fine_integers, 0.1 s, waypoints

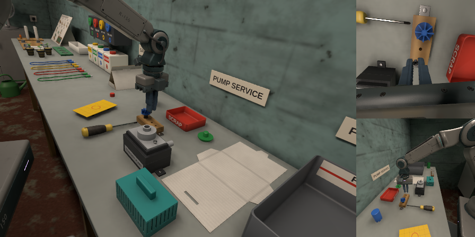R 571 161 94, -1 0 -100, 88 48 -1, 9. Base. Camera 403 -480 400, 35 82 -46, 93 -35 10
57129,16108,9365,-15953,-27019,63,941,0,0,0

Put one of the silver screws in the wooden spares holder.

57846,17410,6302,-15963,-27036,-16,50,92,0,-4
